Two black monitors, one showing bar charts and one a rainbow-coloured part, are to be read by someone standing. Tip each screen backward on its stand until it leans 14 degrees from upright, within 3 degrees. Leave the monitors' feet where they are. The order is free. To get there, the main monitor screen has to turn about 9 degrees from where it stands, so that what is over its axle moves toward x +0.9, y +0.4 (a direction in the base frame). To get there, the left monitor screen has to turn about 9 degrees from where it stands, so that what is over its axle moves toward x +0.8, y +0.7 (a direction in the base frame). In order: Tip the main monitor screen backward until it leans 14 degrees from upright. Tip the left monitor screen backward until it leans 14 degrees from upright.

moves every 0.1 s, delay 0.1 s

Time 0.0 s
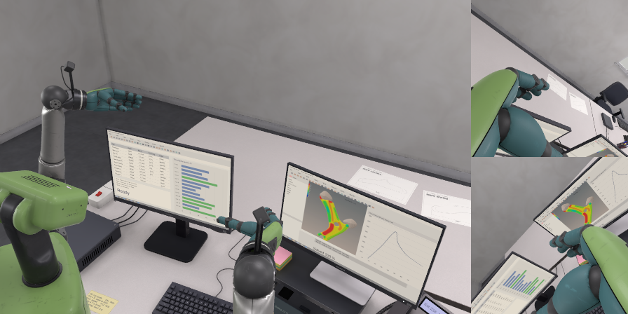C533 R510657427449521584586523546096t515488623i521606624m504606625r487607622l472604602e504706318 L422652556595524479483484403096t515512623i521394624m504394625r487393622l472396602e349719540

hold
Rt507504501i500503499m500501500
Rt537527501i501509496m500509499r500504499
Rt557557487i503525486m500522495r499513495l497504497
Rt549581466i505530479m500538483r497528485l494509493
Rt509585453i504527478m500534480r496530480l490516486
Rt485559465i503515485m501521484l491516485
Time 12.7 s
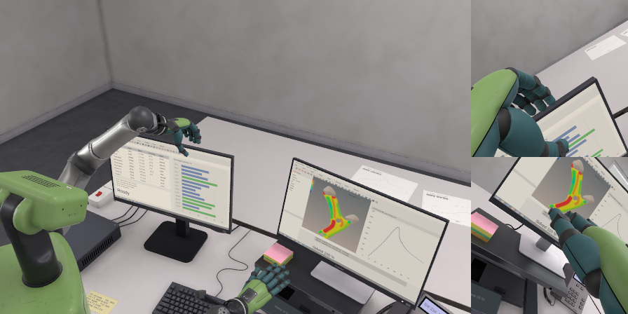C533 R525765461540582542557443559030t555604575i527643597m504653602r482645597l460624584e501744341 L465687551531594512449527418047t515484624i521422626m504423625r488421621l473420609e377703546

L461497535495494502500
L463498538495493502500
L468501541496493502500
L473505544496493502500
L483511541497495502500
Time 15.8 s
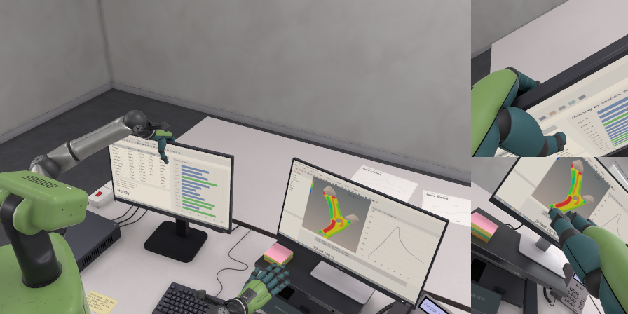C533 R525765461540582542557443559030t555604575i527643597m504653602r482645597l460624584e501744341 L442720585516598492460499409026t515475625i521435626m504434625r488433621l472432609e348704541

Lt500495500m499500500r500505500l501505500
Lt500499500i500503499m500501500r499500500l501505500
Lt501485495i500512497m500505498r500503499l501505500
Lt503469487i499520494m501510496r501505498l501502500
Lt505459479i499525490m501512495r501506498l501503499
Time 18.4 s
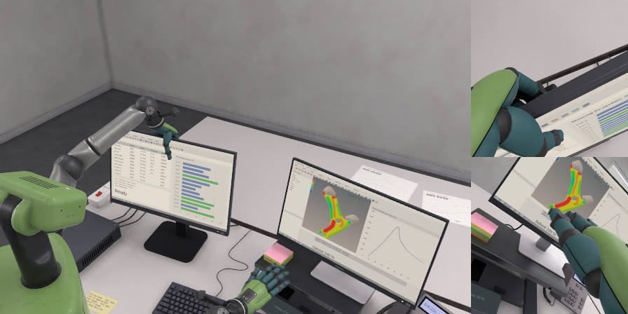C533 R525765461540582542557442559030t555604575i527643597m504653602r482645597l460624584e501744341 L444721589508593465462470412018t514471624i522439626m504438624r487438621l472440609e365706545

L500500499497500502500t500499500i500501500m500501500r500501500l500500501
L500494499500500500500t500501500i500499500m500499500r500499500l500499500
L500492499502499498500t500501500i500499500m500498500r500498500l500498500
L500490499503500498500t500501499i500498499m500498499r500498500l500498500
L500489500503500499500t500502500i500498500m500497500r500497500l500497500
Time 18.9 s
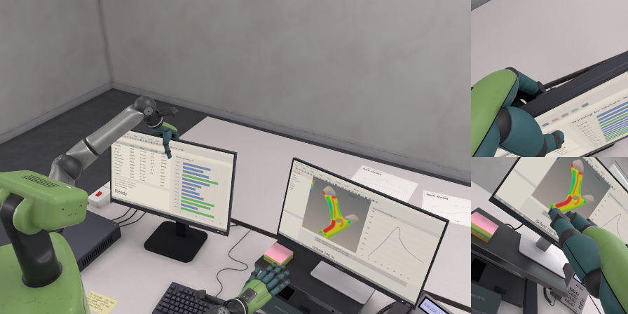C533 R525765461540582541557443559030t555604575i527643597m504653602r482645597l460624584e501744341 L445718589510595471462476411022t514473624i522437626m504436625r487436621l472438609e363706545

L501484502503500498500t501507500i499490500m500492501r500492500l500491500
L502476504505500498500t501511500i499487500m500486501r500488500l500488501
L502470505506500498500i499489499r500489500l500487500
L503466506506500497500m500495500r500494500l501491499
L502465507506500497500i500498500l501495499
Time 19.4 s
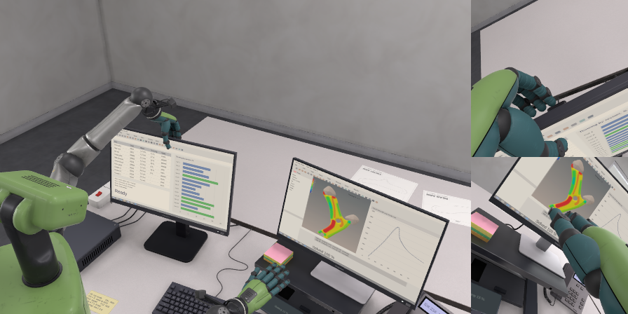C533 R525765461540582541557443559030t555604575i527643597m504653602r482645597l460624584e501744341 L446706591514597479461486409046t514484624i521423625m504422625r487423621l472423610e366704545

L502467506507500498500
L498470496506500498500t501505500i500495500m500496500r500495500l500494500
L490475478505500499500t501510500i500490500m500490500r500490500l500489500
L484483468507500499500t500515500i500485500m500485500r500485500l500487498e473497497
L484491467512500498500t500517500i500484500m500483500r500486500l500488496
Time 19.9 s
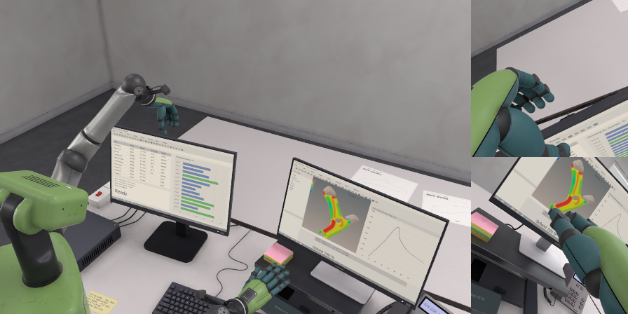C533 R525765461540582541557443559030t555604575i527643597m504653602r482645597l460624584e501744341 L444690587517598490461497408062t515491624i521414625m504415625r487414621l472411609e369700546

L485497469515500498500t500517499i500485499m500483500r500486500l501491496
L486500470516501498500t500512499i500489499m500487500r500487500
L486502470517501498500l499492496
L485503471517501498500i500498500
L485504470516501497500
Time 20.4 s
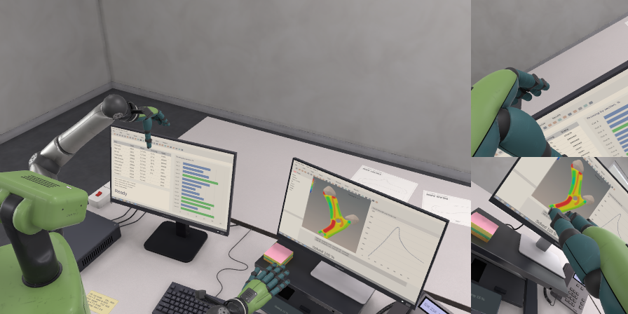C533 R525765461540582542557443559030t555604575i527643597m504653602r482645597l460624584e501744341 L436689572521596520461527412096t515512623i521395624m504394626r487394621l472397603e348700541

L485504470516500497500
L487505474515500498500
L489505477514501499500i500498499
L491504481511501499500
L493504485508500499500
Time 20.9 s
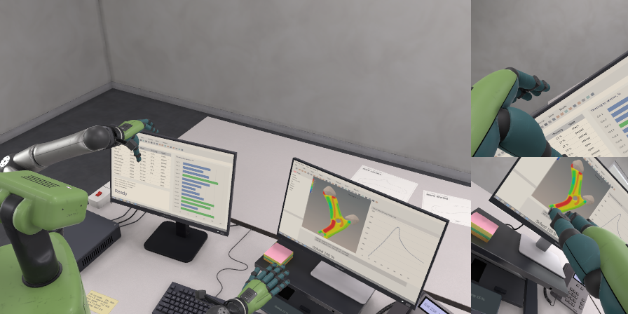C533 R525765461540582542557443559030t555604575i527643597m504653602r482645597l460624584e501744341 L428691558525585546462553424096t515512623i521397625m504393625r487394621l472396602e330697533

L495503491505500499500
L498501496
hold
hold
hold
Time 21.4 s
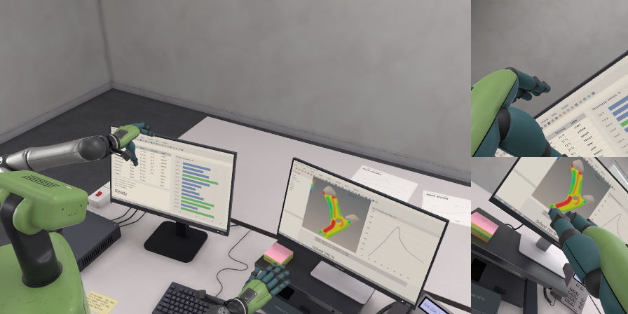C533 R525765461540582541557443559030t555604575i527643597m504653602r482645597l460624584e501744341 L427692555527582551462558428096t515512623i521398626m504393625r487394621l472396602e325696529

hold
hold
hold
hold
hold
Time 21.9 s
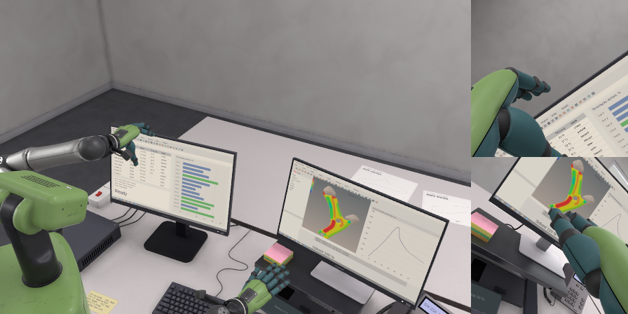C533 R525765461540582541557443559030t555604575i527643597m504653602r482645597l460624584e501744341 L427692555527582551462558428096t515512623i521398626m504393625r487394621l472396602e325696529

hold
hold
hold
hold
hold
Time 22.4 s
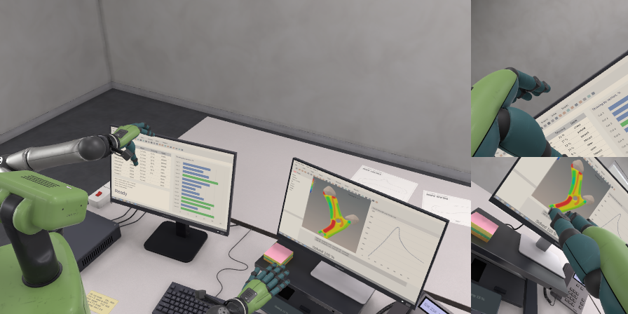C533 R525765461540582541557443559030t555604575i527643597m504653602r482645597l460624584e501744341 L427692555527582551462558428096t515512623i521398626m504393625r487394621l472396602e325696529

done
